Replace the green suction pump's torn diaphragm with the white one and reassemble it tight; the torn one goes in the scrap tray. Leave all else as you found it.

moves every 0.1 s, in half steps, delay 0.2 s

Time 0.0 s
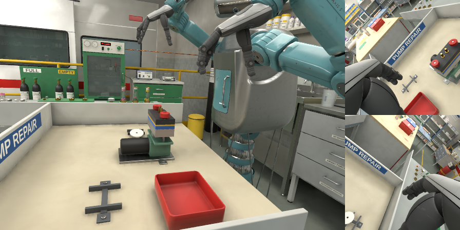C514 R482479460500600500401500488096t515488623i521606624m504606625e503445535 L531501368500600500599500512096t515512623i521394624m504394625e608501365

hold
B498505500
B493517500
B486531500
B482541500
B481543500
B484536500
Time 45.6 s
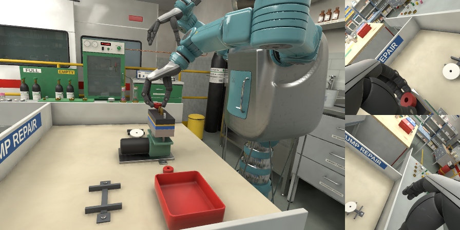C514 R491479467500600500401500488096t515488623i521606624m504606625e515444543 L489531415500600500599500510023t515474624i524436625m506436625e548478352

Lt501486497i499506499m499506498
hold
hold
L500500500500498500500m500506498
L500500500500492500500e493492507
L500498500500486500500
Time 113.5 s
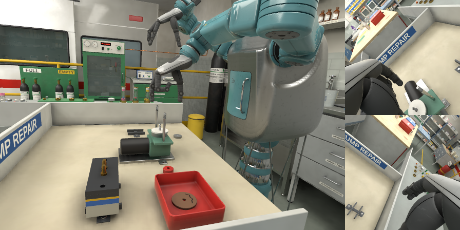C514 R491479467500600500401500488096t515488623i521606624m504606625e515444543 L497526413500600500596500528050t515498625i515410625m506456574e549472352

L521504551t501491488i500503494
L522510550i500503499
L519520547i500502500
L517530543t500498499i500501499
L514540535t500496499i500503499m500500498
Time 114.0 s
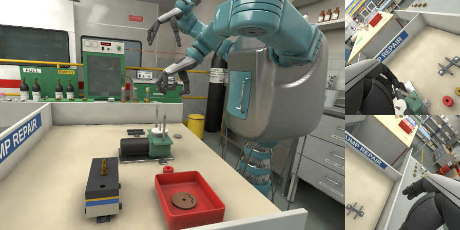C514 R491479467500600500401500488096t515488623i521606624m504606625e515444543 L503527427500600500596500528027t516483607i516424608m506456574e539471362

L511546529t500499500i500501500m500500499e477522528
L509550522t500498500i500503500m500500499e481524526
L508550521t500501500i500499500m500500501e483528525
L508552518i500499500e485534522
L508552518e487532523
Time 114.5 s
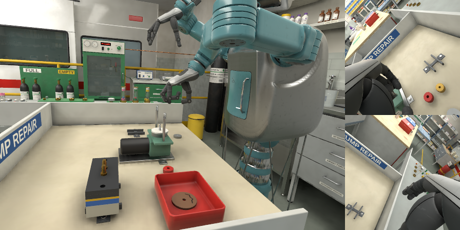C514 R491479467500600500401500488096t515488623i521606624m504606625e515444543 L506537436500600500596500528023t516480606i517427607m506456573e532476371

L509552519
L509552519
L508552518
L507550520
L506548517
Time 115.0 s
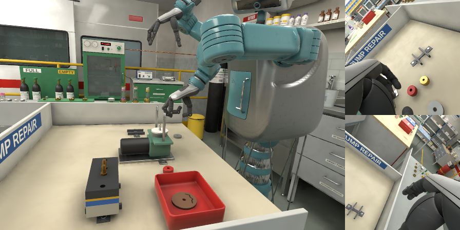C514 R491479467500600500401500488096t515488623i521606624m504606625e515444543 L508553442500600500596500528024t516480606i517426607m506456574e527488379

L506546514
L505538510e498520514
L503526506
L501514501
hold
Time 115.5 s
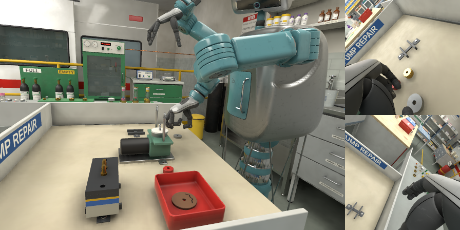C514 R491479467500600500401500488096t515488623i521606624m504606625e515444543 L510564445500600500596500528024t516480606i517426607m506456574e526495383

hold
hold
L500512500
L500526500
L500530500
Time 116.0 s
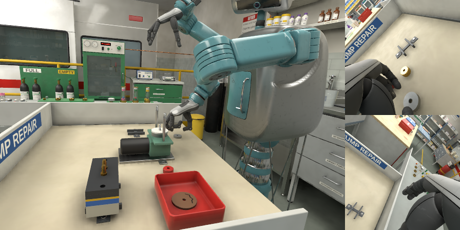C514 R491479467500600500401500488096t515488623i521606624m504606625e515444543 L510566445500600500596500528024t516480606i517426607m506456574e527496383

L500526500
L500518500
hold
hold
hold
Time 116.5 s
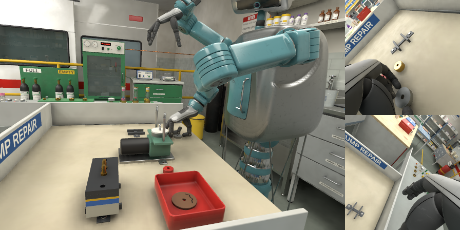C514 R491479467500600500401500488096t515488623i521606624m504606625e515444543 L510572445500600500596500528024t516480606i517426607m506456574e527499384

Lt501496500i501505500
hold
Li500505500
Li500505500
Lt500497500i500505500
Lt499500500i500501500
Lt500497499i501502498m500500498
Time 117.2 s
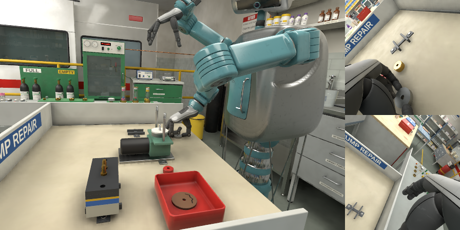C514 R491479467500600500401500488096t515488623i521606624m504606625e515444543 L510572445500600500596500528018t517477606i517431608m506456574e527499384

Lt500494498i501505497m500500497
Lm500500497
Lt500493498i501508497m500500497
Lm500500497
Lm500500497
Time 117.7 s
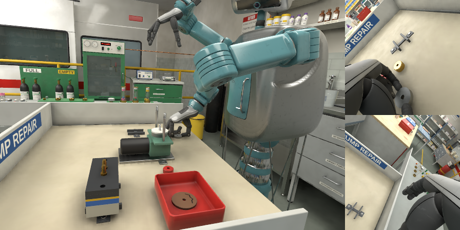C514 R491479467500600500401500488096t515488623i521606624m504606625e515444543 L510572445500600500596500528016t517476606i517432607m506456571e527499384

Lm500500497
L500490500
L500474500m500500497e496480499
L497454494e495466490
L492434488m500500497e499454477
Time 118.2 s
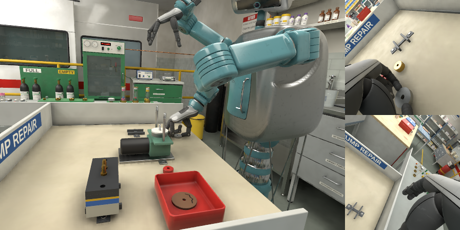C514 R491479467500600500401500488096t515488623i521606624m504606625e515444543 L510571445500600500596500528016t517475606i517432607m506456567e527499384

L491418478e504446466
L487408469e511438458
L486404465m500499499e518434451
L484404464e523434451
L484410458e530440449
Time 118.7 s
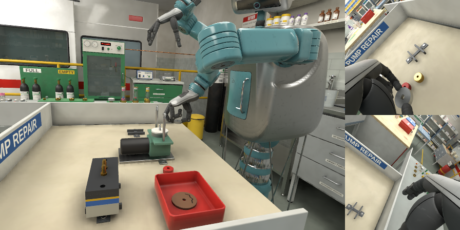C514 R491479467500600500401500488096t515488623i521606624m504606625e515445543 L508553441500600500596500528016t517475606i517432607m506456564e528487377

L479418449e541448440
L473436432e554466433
L465464417e565482426
L462486405
L460496404500500500500
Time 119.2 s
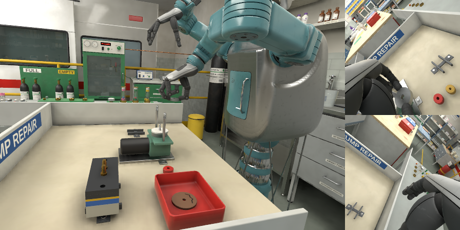C514 R491479467500600500401500488096t515488623i521606624m504606625e515445543 L503531428500600500596500528017t517475606i517432607m506455563e538472362

L467512415
L473530432
L483548457
L492562482
L500560497e496522502
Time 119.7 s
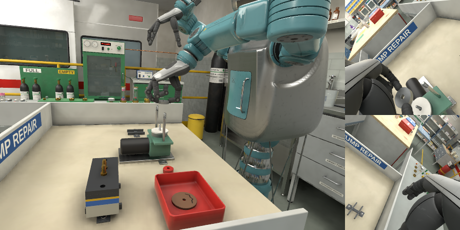C514 R491479467500600500401500488096t515488623i521606624m504606625e515444543 L494531405500600500596500528017t517475606i517432607m506455563e555475348

L501548501e493516505
L500528500e497508500
L499512501
hold
L500500500
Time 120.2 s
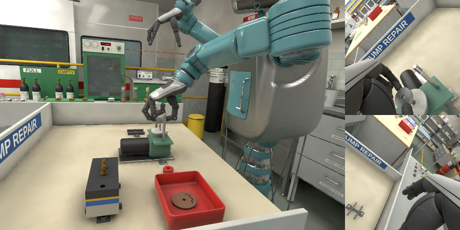C514 R491479467500600500401500488096t515488623i521606624m504606625e515445543 L494545402500600500596500528017t517475606i517432607m506455563e555480347

hold
L500504500
L500510500
L500516500
L500518500
L501520501
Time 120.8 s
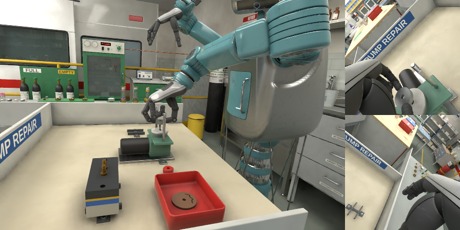C514 R491479467500600500401500488096t515488623i521606624m504606625e515445543 L493546402500600500596500528017t517475606i517432607m506455563e554481348

L501520501
L500516500
hold
hold
hold
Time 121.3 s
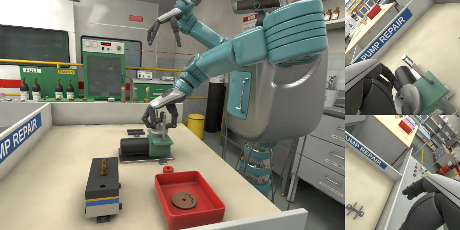C514 R491479467500600500401500488096t515488623i521606624m504606625e515445543 L493551402500600500596500528016t517475606i517432607m506455563e554483348

Lt500497499i501504499
Lt500501500i500501500
Li500499500
Lt500502500i500498500
Lt500502500i500497500
Lt499503500i499497500
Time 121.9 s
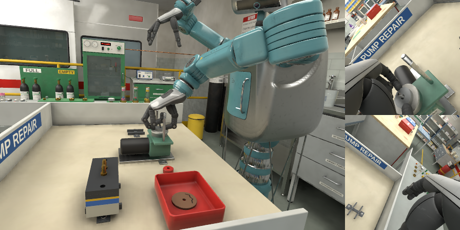C514 R491479467500600500401500488096t515488623i521606624m504606625e515445543 L493551402500600500596500528018t517476607i517431608m506455563e554484348

Lt499503500i499497500m500501502
Lm500501506
Li500498500m500502507
Lm500501507
Lm500500505
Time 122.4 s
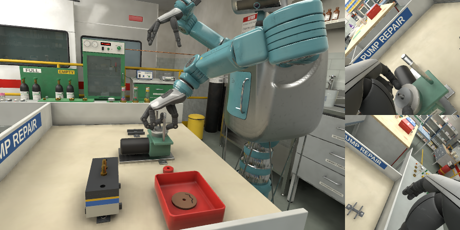C514 R491479467500600500401500488096t515488623i521606624m504606625e515445543 L493551402500600500596500528023t516480606i516427608m506456565e554484348

Lm500499504
L500490500
L500474500
L500454500
L500432500
